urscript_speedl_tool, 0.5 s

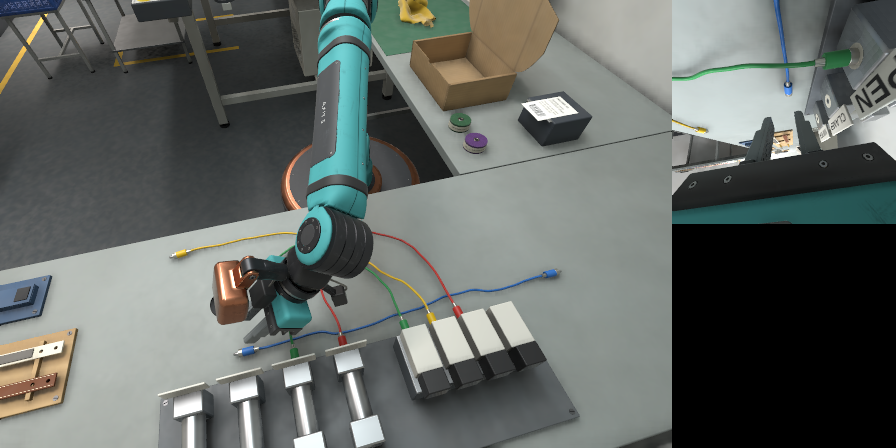R -155 552 209, -64 74 -23, 33 0 -94, 30. Camera 625, -2 80 60, 100 3 0

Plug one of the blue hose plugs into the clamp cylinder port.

speedl(in_tool([0.052, 0.035, 0.089, 0.01, -0.01, 0.01]), a=5)
rq_move(186)
